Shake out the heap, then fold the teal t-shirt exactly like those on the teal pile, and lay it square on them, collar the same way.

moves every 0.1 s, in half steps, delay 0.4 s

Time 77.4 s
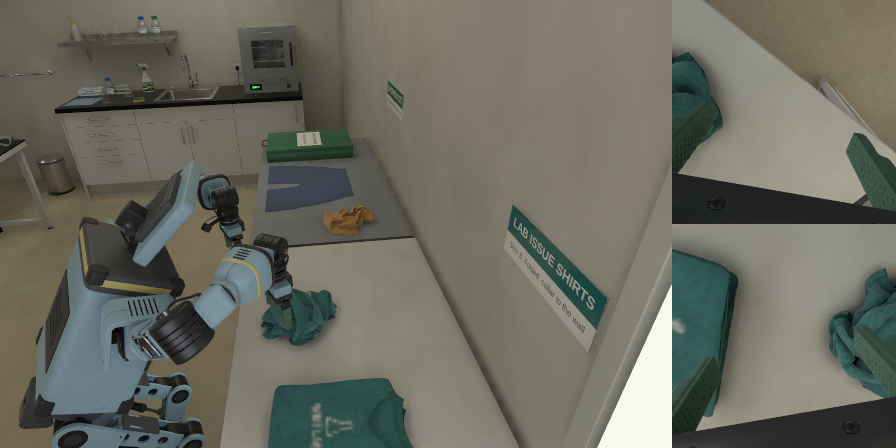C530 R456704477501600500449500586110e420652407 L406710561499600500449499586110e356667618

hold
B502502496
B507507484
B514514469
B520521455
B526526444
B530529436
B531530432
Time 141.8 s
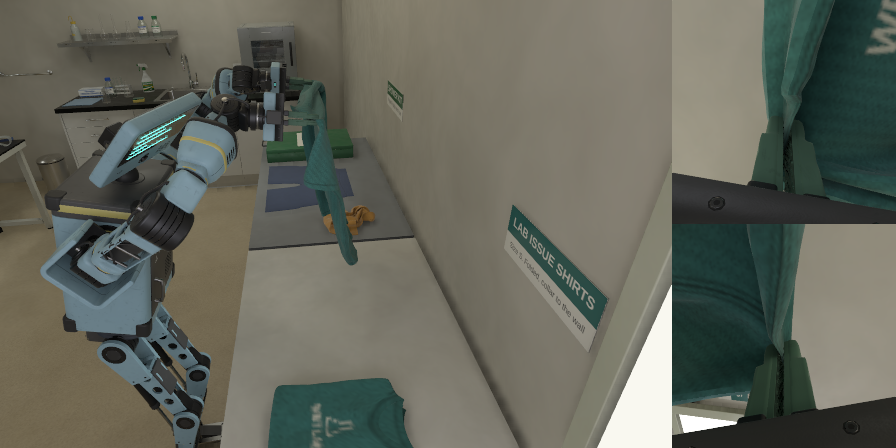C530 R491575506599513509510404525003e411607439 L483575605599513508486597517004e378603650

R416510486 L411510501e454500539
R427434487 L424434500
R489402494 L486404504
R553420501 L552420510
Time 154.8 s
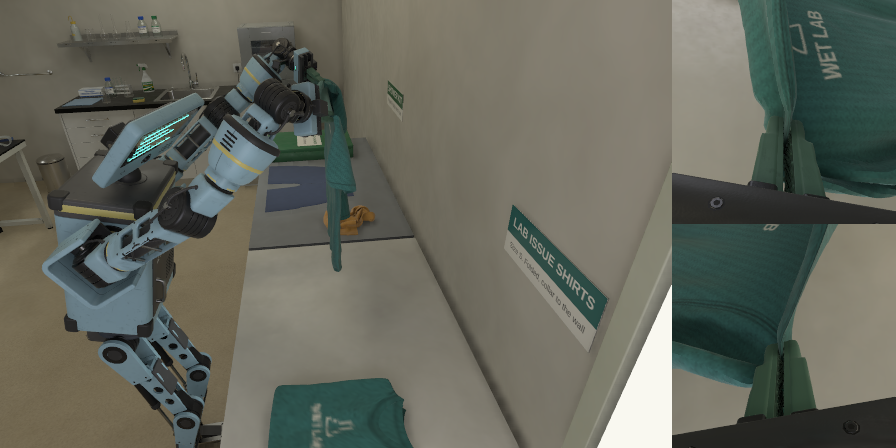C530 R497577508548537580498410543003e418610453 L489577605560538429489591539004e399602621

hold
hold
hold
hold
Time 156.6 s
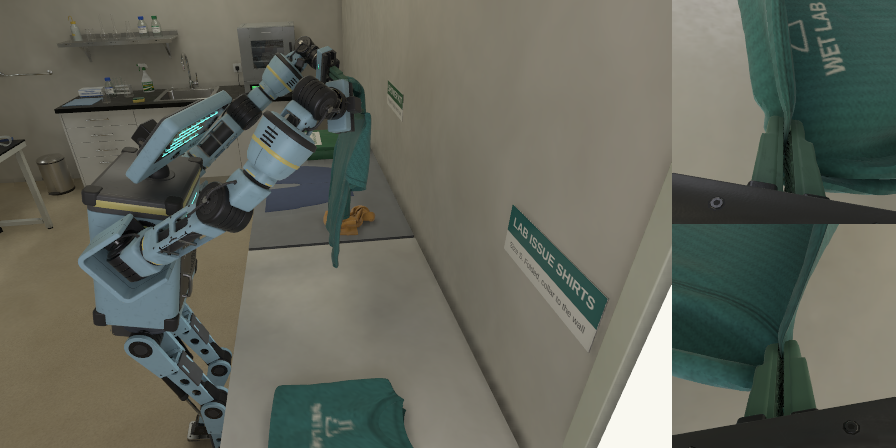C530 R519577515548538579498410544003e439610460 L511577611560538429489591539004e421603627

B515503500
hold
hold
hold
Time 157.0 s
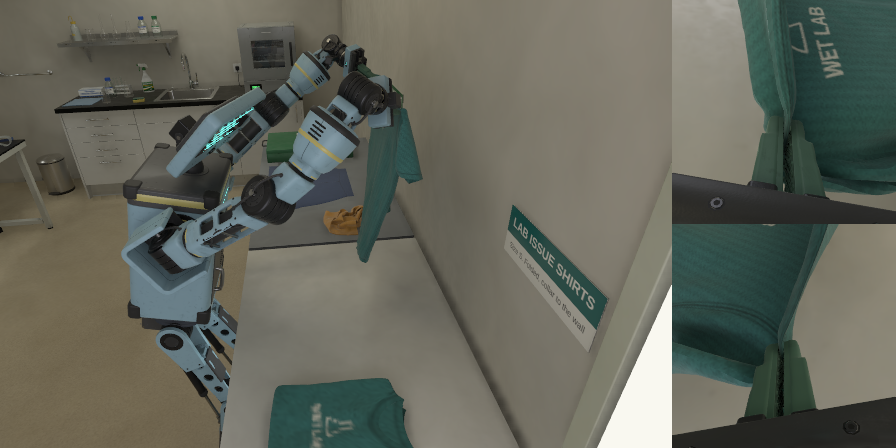C530 R542577521548538579499410544003e461610467 L533577618559538429489591539004e442602634

hold
hold
hold
hold
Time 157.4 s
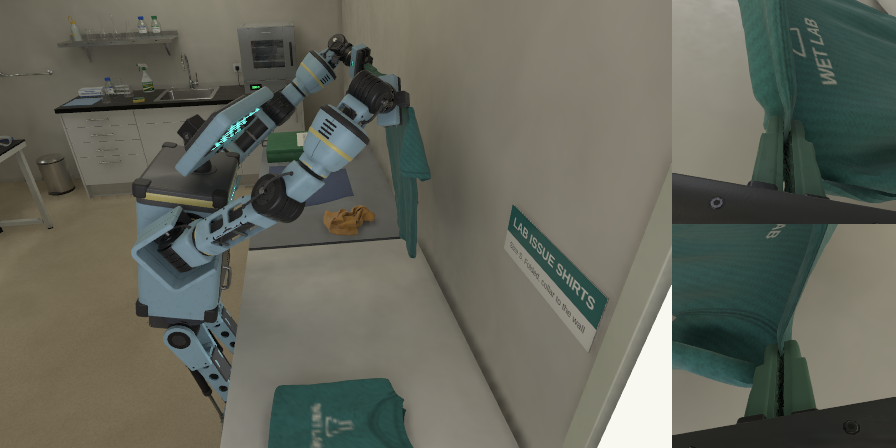C530 R544576522548537580498410543003e465610468 L536576619559538429489591539004e446602635

hold
hold
hold
R509506496499502498500 L512504497499496498500e498520540
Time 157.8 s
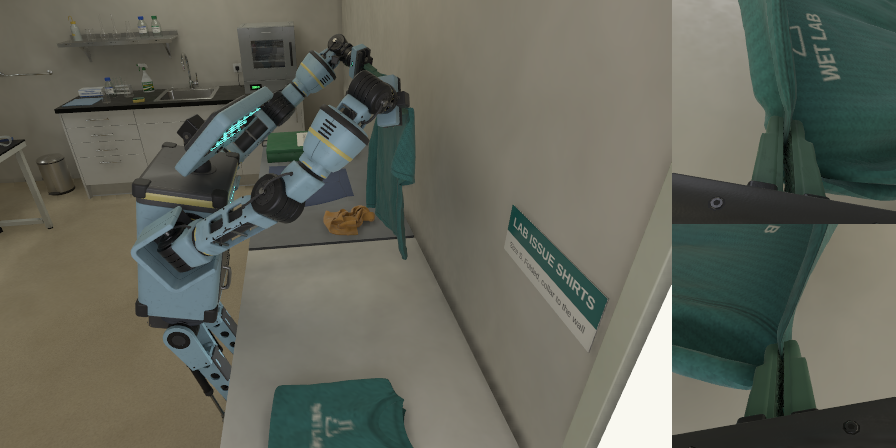C530 R545577522548538579498410544003e465610468 L537577619559538429489591539004e446602635

R516510491500506496500 L516510491498492496500e500538572
R519514488499506494500e504518483 L515516494497492497500e501538563
R527528482499510494500 L524526490497488497500
R534522473501514487500 L534518477496480491500
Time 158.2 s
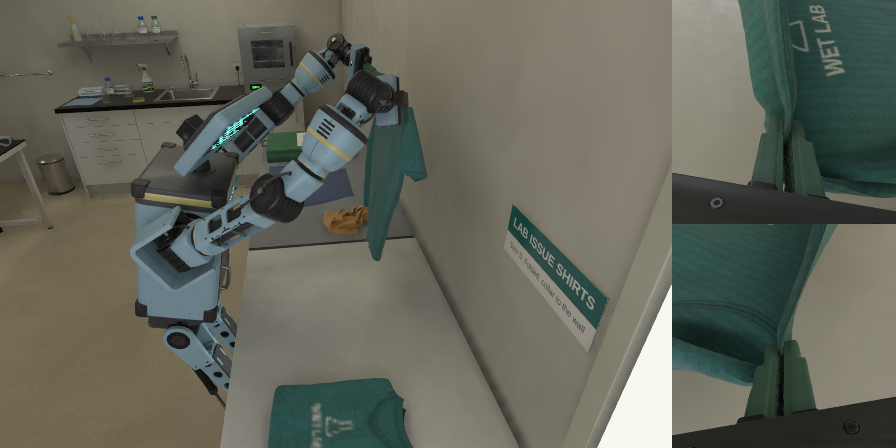C530 R544577522548537579498410543003e465610468 L536577619560538429489591539004e446602635

R557574465498518490500 L552570474497476497500
R555570470500520489500 L553570475496478495500
R543572479499518492500 L541570485497478497500
R529582487498516496500 L527580497499480498500
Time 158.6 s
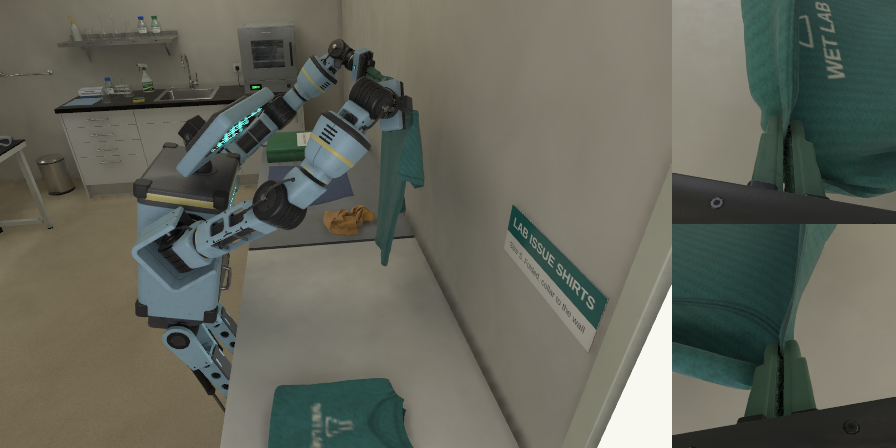C530 R548578520554534577496410543003e465613464 L540578616565534432490592537004e445609648

R517586495497514499500e498544460 L517584504503484501500
R514590498493512505500e495536467 L511590506505488507500
R510594498493510509500e495532474 L507592506505490511500
R501596497492510512500 L502596506505488513500
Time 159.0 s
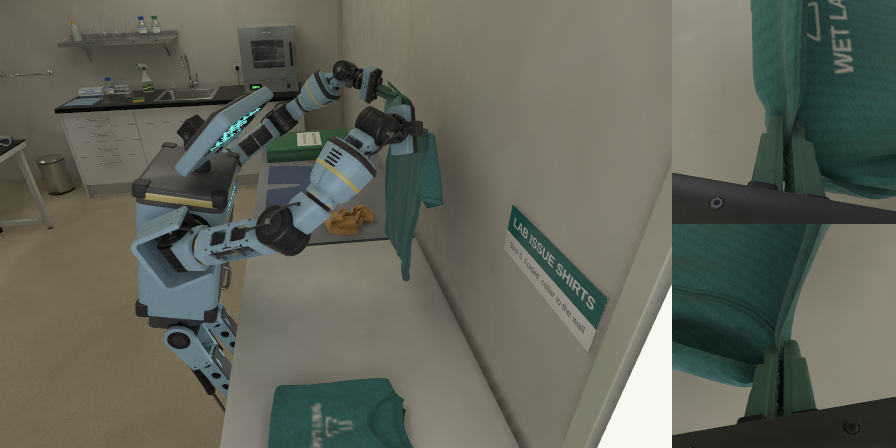C530 R559594514566532568497411545003e468625454 L551594610576532444485593532004e446620656

R485588495490510513500 L486586504508488514500
R466586493488510518500 L466586501510490518500
R451580493486508519500 L451578501510490519500
R441572490486508519500 L440572502510490519500
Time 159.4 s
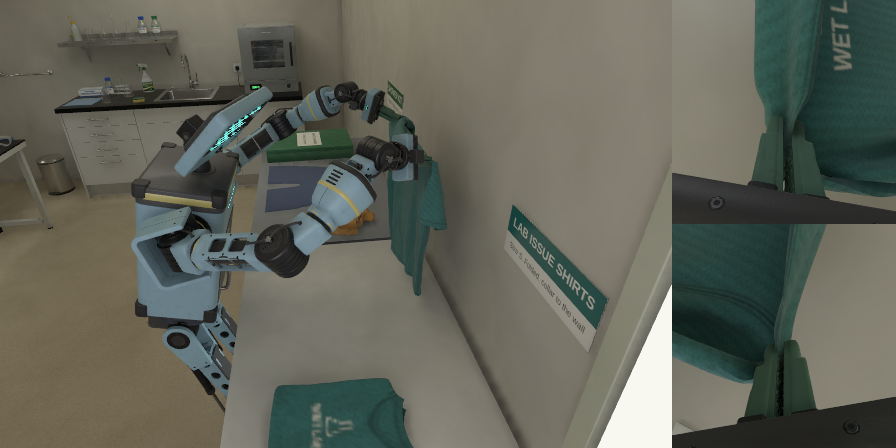C530 R561613514571536561504412548003e467634447 L553613610580536452478592533004e444627662

R434570489486508519500e476504464 L433568500509490520500
R430564489486508519500e474498465 L430562499509490522500
R428560489486508519500 L428558498511492521500
R428560489486508519500 L425558497511492521500e473492518
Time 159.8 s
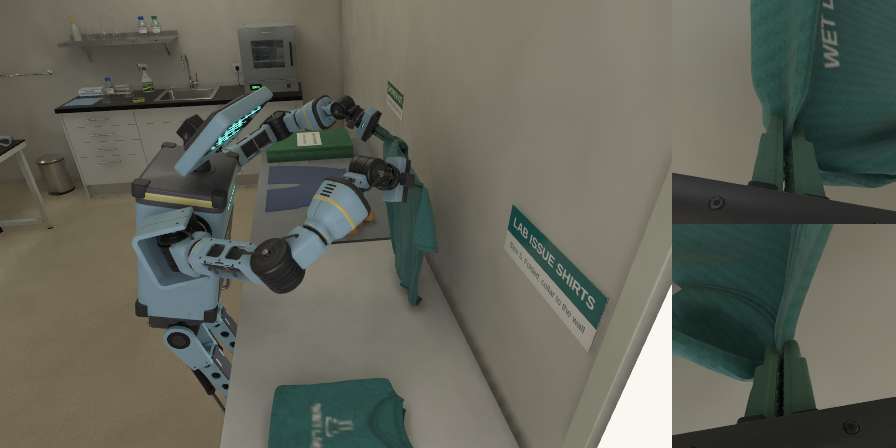C530 R555630513570549553517417554003e465639441 L547631609578548461465586537004e440629668

R426556490486508519500 L425558497509492522500e474490515
R425556488484510520500 L426558499510492524500
R425558488484510520500 L426560499508492525500
R428560489485508521500 L426560499508492525500
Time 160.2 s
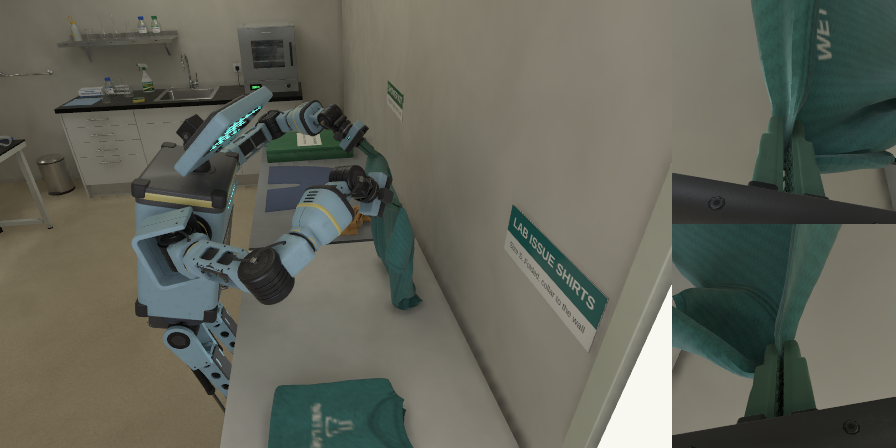C530 R540644511565562544531426560003e459639433 L532644609573561469451578539004e434628673

R430564489485510521500 L428562498508492525500
R433568490485510521500 L432566499508490525500
R434568489486510523500 L432570499507490527500
R434570489487512525500e500502500 L432572499509490531500e504500498
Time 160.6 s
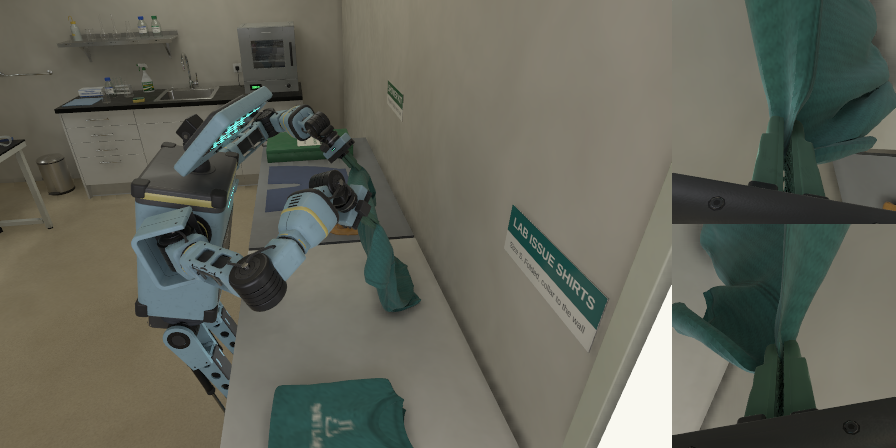C530 R524656510558574533544437564003e456640429 L516656608563574477437566541004e429628676

R434570489486512528500 L433572500507488532500e505496496
R434570489487512530500 L432570499507488532500
R434572489487512531500 L432570499508488534500
R433570490487512531500 L434570498508488534500
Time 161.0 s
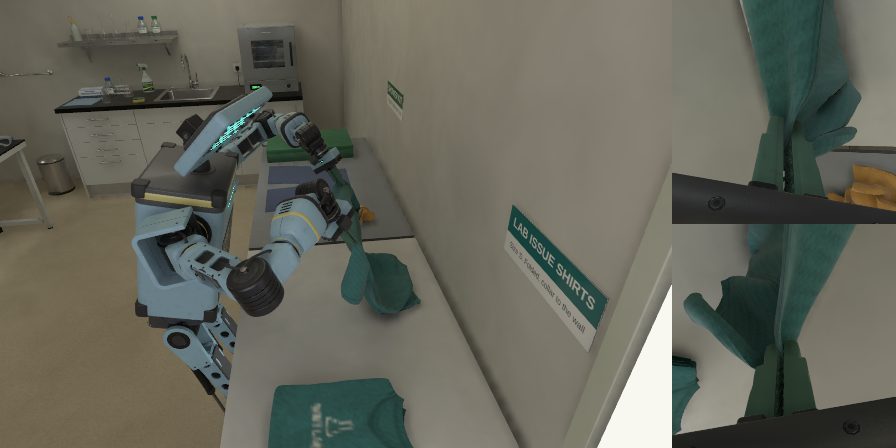C530 R509670508547585522558451565003e455642428 L501670606550585485424552539004e428629678

R433568490487512531500 L432570499506488534500
R433568491487512531500 L433570500505488533500
R433568491489512531500e507518506 L432570499505488533500
R433568491491510530500 L432568499506488530500
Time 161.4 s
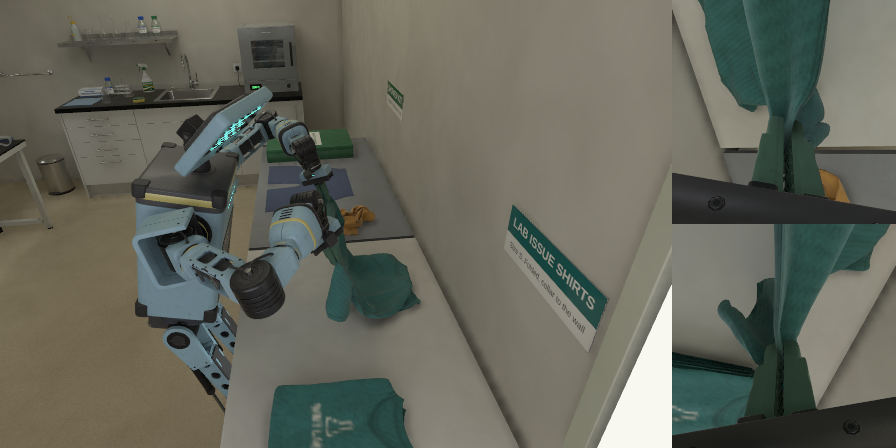C530 R495685506529595511572470563003e456644428 L486685606530595493411531534004e430630676

R435566491492510527500 L432566499505490528500
R433568491492510523500 L432570499504490524500e514524496
R433566491493508520500 L434568498502490521500
R435566491494508518500 L434566498503492518500
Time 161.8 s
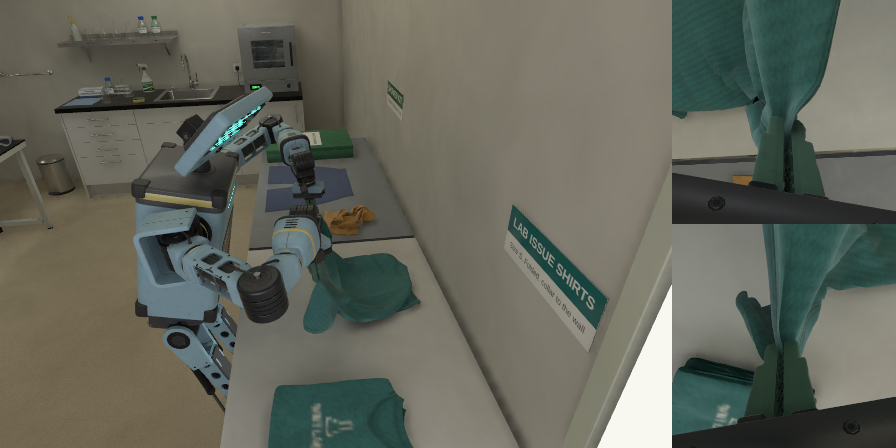C530 R480700505508600503582492557003e458648430 L472700605508600497404508526004e434634675

R435566491495506515500 L436564499502494514500
R436566492497506512500 L436566499501494513500
R439566494498506510500e491532495 L436566497501494513500
R438566492498506510500e490532496 L436568497501494513500
